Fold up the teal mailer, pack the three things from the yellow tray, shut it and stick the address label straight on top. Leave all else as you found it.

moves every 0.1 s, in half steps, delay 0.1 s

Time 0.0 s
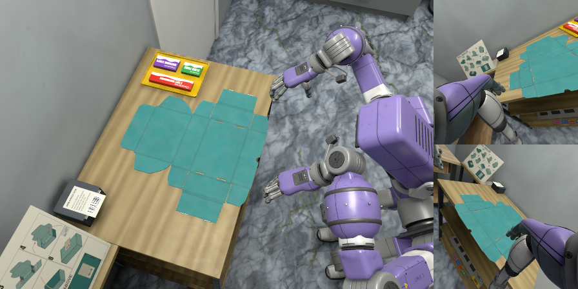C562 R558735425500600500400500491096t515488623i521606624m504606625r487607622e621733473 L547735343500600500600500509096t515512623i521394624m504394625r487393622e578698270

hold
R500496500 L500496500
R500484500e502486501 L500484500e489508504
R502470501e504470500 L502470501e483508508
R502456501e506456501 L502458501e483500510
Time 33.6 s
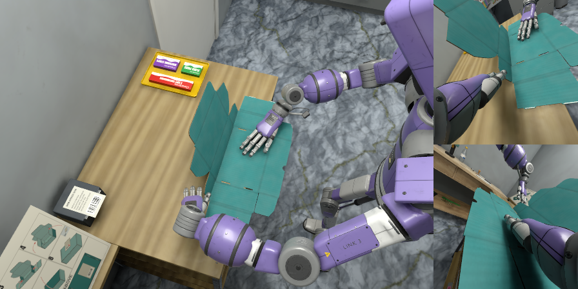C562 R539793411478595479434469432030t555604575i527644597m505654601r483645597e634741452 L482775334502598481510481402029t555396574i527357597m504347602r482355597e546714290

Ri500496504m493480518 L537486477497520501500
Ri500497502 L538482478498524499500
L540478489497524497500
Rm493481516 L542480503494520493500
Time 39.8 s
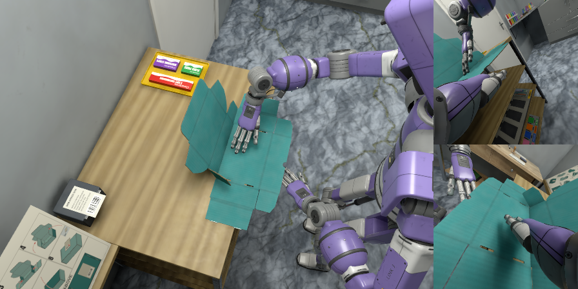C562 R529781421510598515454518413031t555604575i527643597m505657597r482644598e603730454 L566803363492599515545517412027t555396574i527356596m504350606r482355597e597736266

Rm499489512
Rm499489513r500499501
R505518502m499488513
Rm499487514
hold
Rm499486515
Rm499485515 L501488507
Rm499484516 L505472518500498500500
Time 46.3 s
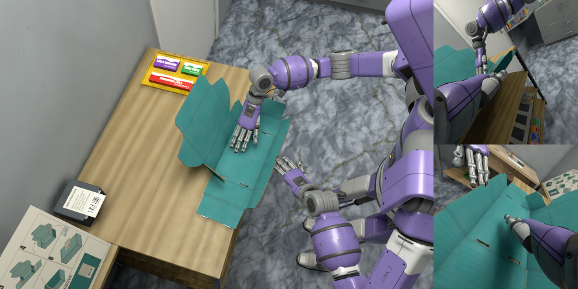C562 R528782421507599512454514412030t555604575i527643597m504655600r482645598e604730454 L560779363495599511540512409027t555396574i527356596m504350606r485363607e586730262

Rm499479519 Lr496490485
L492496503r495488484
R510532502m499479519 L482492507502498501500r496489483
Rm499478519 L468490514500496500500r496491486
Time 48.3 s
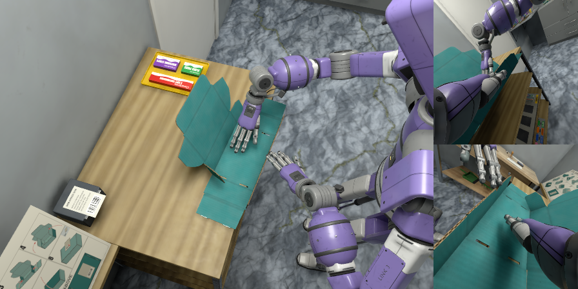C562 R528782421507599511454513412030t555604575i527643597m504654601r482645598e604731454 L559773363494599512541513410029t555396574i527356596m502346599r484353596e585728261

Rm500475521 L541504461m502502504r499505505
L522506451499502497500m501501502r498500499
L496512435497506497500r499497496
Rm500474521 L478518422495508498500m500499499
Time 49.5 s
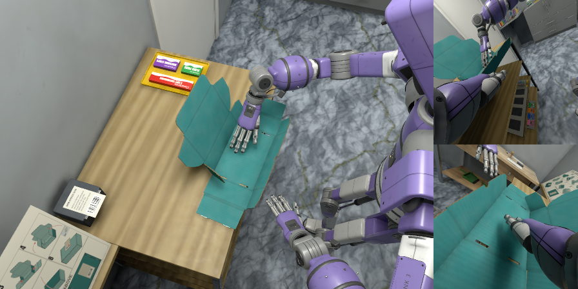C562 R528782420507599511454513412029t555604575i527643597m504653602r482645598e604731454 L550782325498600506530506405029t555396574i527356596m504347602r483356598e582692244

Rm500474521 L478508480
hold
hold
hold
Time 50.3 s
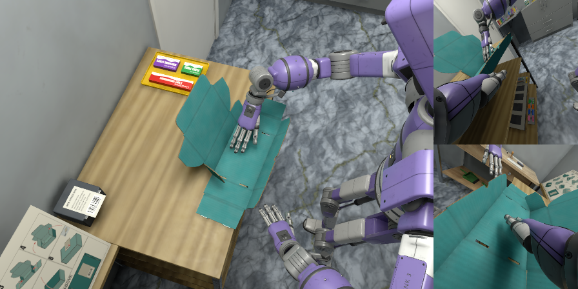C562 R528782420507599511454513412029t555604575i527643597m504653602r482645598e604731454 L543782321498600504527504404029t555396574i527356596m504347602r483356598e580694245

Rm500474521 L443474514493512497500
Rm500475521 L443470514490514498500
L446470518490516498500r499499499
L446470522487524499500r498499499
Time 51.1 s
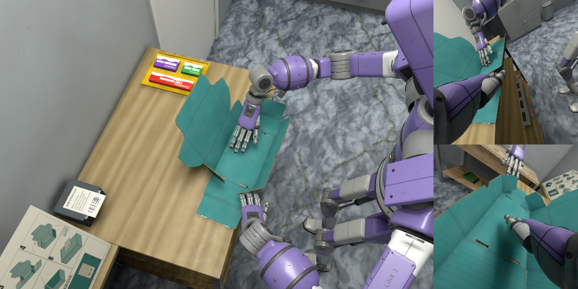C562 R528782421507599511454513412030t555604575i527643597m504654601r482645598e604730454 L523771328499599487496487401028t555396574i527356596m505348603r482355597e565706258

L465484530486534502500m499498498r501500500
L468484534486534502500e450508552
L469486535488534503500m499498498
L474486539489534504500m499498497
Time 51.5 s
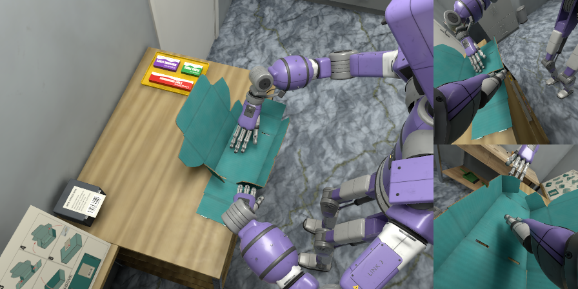C562 R528782421507599511454513412030t555604575i527643597m504654601r482645598e604731454 L516767334493597478472477407029t555396574i527356596m505348603r483355597e555709269

L480490546489534504500
L490492552489534504500
L501496553489530504500
L503500537494518504500
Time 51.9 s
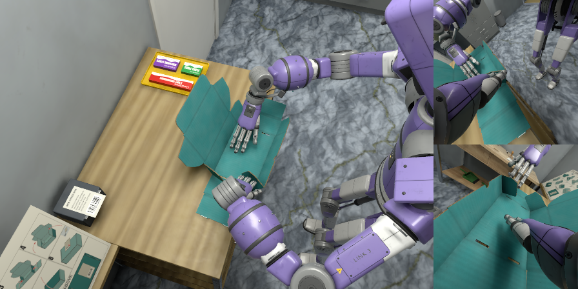C562 R528782421507599511454513412030t555604575i527643597m505654601r482645598e604731454 L513764343485595474452470418029t555396574i527356596m504347602r483355597e548710281

hold
Rm499475521 L497502501m501500500
Lm501500501
Lm501501502
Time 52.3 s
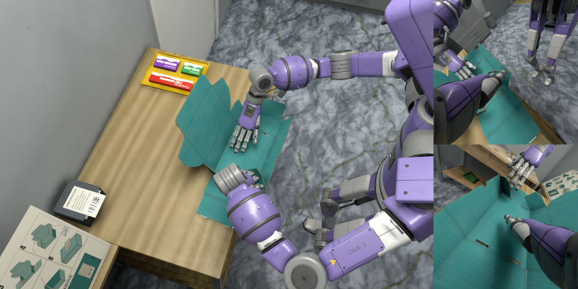C562 R528782421507599511454513412030t555604575i527643597m504654601r482645598e604731454 L513764346482595473448467421029t555396574i527356597m504346601r483355597e547710282

L497502501
L497504501m500500499
Lm500500499
L497504503
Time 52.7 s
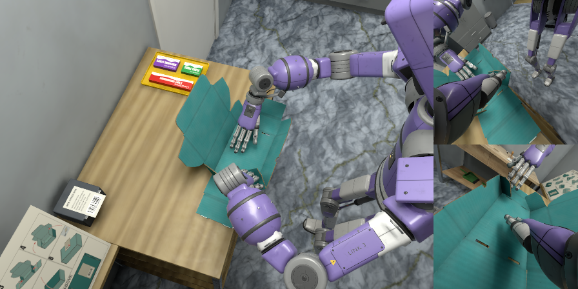C562 R528782421507599511454513412030t555604575i527643597m504654601r482645598e604731454 L513764346482595473448468421029t555396574i527356597m504347602r483355597e547710282

hold
hold
hold
L487484466508484497500
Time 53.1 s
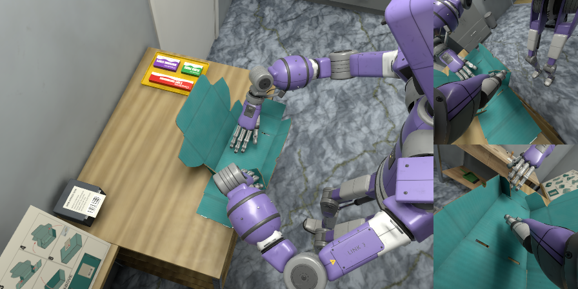C562 R528782421507599511454513412030t555604575i527643597m504654601r482645598e604731454 L513764346482595473448468421029t555396574i527357597m504347602r483355597e547710282

Rm500474521 L478468431515468496500
L482464407519458496500
L495478404520456494500
L490510419520458494500
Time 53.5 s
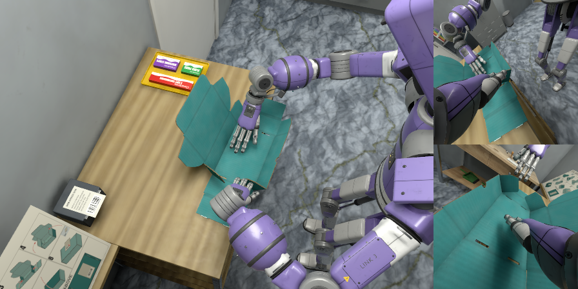C562 R528782420507599511454513412029t555604575i527643597m504653602r482645598e604731454 L511759331491598482470480407029t555396574i527356597m504347601r483355597e556706266

L475540434520458494500
Rm500475521 L464566449520458494500
L461576461518460495500
L468580473512468497500
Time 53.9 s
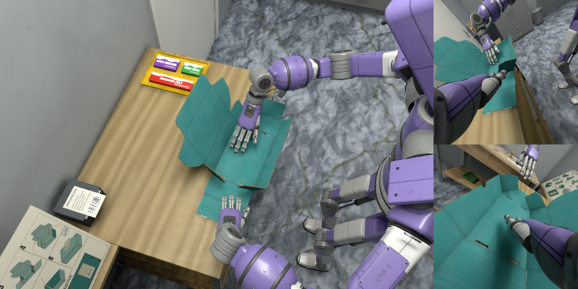C562 R528782421507599511454513412030t555604575i527643597m504654601r482645598e604731454 L506770320499600494499494400029t555396574i527356597m504347601r483355597e563707260

L478570486507480499500e504524511
R510530502 L487556494504492500500e499518513
R510526502 L494544499
R510522502 L497532501500500500500
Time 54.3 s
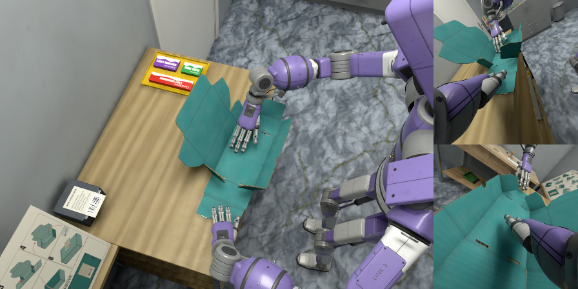C562 R528782420507599511454513412029t555604575i527643597m504653602r482645598e604730454 L503781318500600499508499400029t555396574i527356597m504347601r483355597e564712262

R510520502 L497524501
Rm500476519 L497518501
L499516502
L499512502m500501502
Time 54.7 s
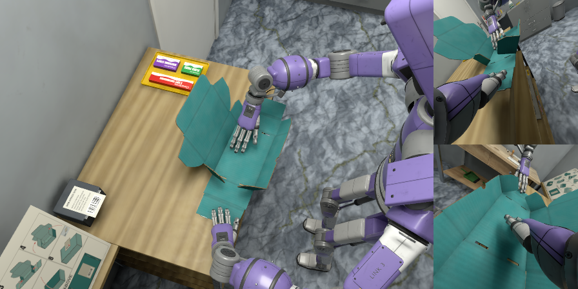C562 R528781420508599513454515412028t555604575i527643597m503652604r482645598e603730453 L503785318500600499508499400029t555396574i527356597m504346600r483355597e564713264

Rm501478518 L502508501m500501502
R507526510515496487500m501478517 L509506500m500501502
R504526511515492487500m502479517 L516506498m500502503
R501526512514490489500 L523504497
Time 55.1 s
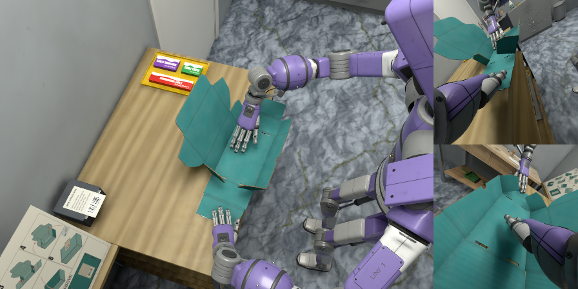C562 R528781421508599513456516411029t555604575i527643597m503652603r482645598e602730453 L504786317500600500508500400030t555396574i527356597m503344599r483355597e565713263

R500526509514490489500 L524504495m502504505
R500524509515488487500m501479517 L525504493m503504505
R502524510515490487500 L522504494
R505526509514494489500m502480517 L515504496m503504505
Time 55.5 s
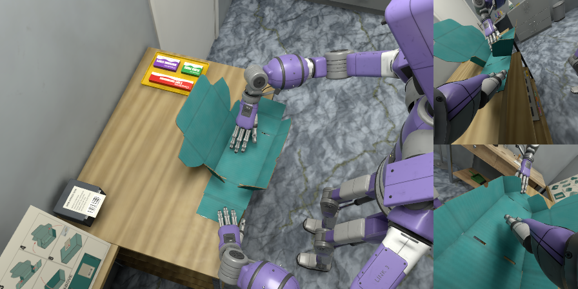C562 R526781422508599514464516408029t555604575i527643597m503652603r482645598e599728452 L509786316499600499508499400030t555396574i527356597m503344599r483355597e568712259

Lm503505505
Lm504505505
Rm503480517
Rm503480517
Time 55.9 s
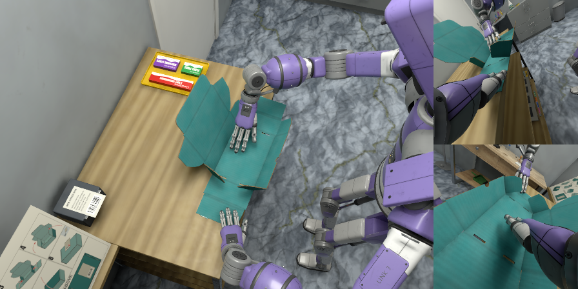C562 R526781422508599513464515408029t555604575i527643597m504653602r482645598e599728452 L510785317500600500508500400030t555396574i527356597m504345600r483355597e568711259

R507518503 Lm503505505
R507514503
R507512503m503481517
R507512503 Lm503505506
Rm503482515
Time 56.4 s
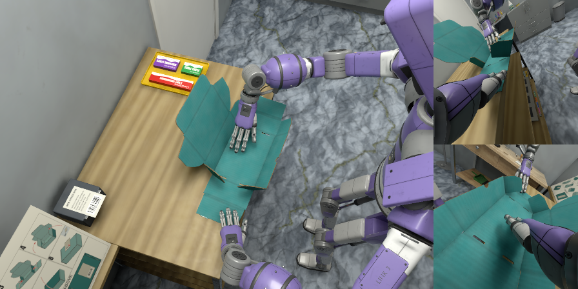C562 R526780422509598515464517408028t555604575i527643597m504652604r482645598e599728452 L509785317500600500508500400029t555396574i527356597m505346600r483355597e568711259

Lm502505506
R508516506
Rm503484514 Lm502506506
Rm504485513 L503506499m502506507
R508514506 L503508499
R507510503m504485513 Lm501506507
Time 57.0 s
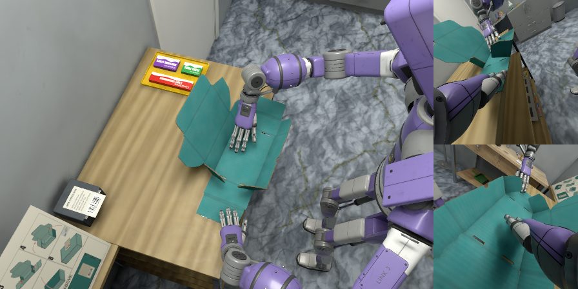C562 R526780422509598516464518408029t555604575i527643597m504652604r482645598e598728452 L509785317500600500508500400029t555396574i527356597m505346601r483355597e568712259

R507510503
R507510505m504486512 L503510497
R507510505m503487511 L508510497
Rm503488511 L514508498
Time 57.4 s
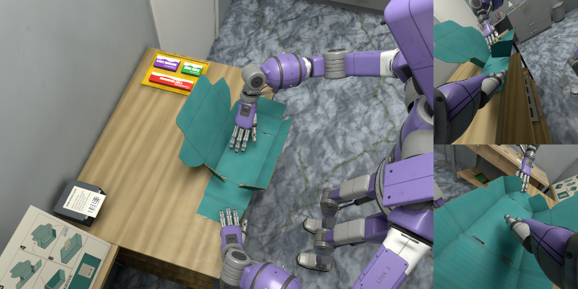C562 R526779422510598517464519409028t555604575i527643597m505650605r482645598e598727452 L510786317499600501508501400030t555396574i527356597m505345601r483355597e568712259

R507508503 L519508497
Rm502489510 L519508496
Rm501490509 L519510496m503507508
R503508503m500491508 L519510496m503508508
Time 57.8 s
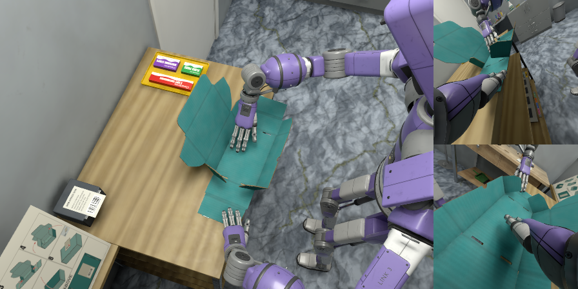C562 R526779422510598517465520409028t555604575i527643597m507650606r482645598e598727452 L512786317499600500509501400030t555396574i527356597m503345600r483355597e570711257

Rm500492508 L519508496m504508508
Rm499493507 L519508496m505509509
R504508502m498493507 Lm506509510
R504506502m498492508 Lm506509510
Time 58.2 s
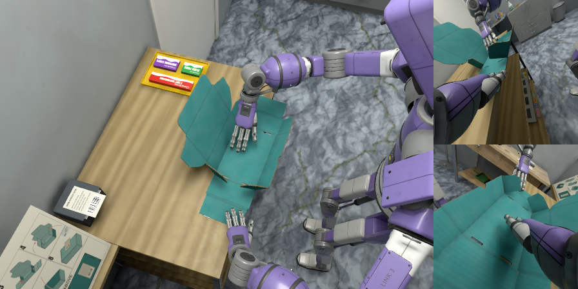C562 R526779422511598517465520408028t555604575i527643597m507650606r482645598e598727452 L515786316499600501509501400030t555396574i527356597m502346600r483355597e571709255

Rm497492507 Lm507510510
Rm498493506 Lm507510510
Rm497494505 Lm507510510
R500508504m497495504 L511510496m507510510
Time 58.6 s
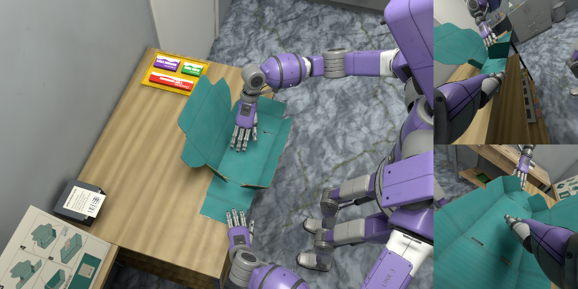C562 R526779422511598518465521408027t555604575i527643597m506650606r482645598e598727452 L515786316499600501509501400029t555396574i527356597m503346601r483355597e571709255

R498506505m497496503 L516510494
R495506507m497497502 L520510494m507510511
R495506507m497498502 L518510493m506511511
R495506507 L518510493
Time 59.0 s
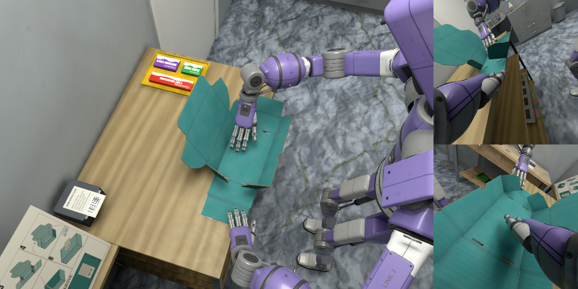C562 R526779423511598518466521408028t555604575i527643597m505651604r482645598e597726452 L517786316499600501509501400030t555396574i527356597m505345600r483355597e573708254

R495504507 L518510493
Rm497497504
Rm497496504 Lm504512512
Rm497497503
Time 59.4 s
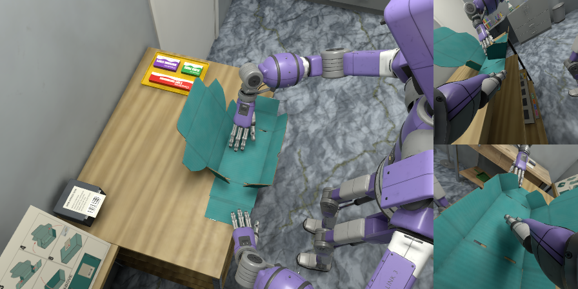C562 R525779423512598519466522409029t555604575i527643597m504652603r482645598e596726452 L519786316499600501509501400029t555396574i527356597m506346601r483355597e573708253

hold
Lm503512512
R499510502
R499516502 Lm503513512
R501516503m498497503
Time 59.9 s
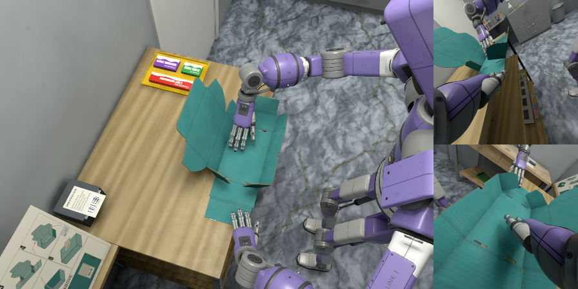C562 R525779423511598518466521408029t555604575i527643597m504653602r482645598e596726451 L519786316499600501509501400029t555396574i527356597m505346601r483355597e573708253

R502516501 Lm503513512
R502514501
Lm503513513
Rm497495506 Lm502513513
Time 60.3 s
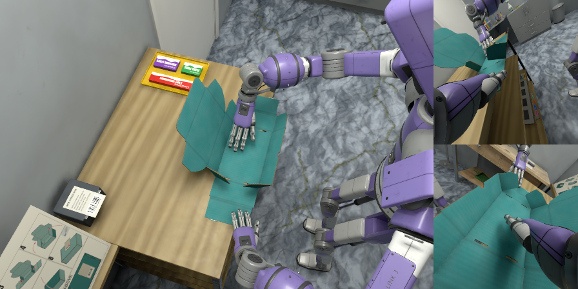C562 R525780423510598517465520408030t555604575i527643597m504654600r482645598e597727451 L519786316499600502509502400029t555396574i527356597m505346602r483355597e573708253

hold
R500512500
R501516498 L505510493
R501516498m498494507 L519492491491494496500
R503518499 L540468489489482495500
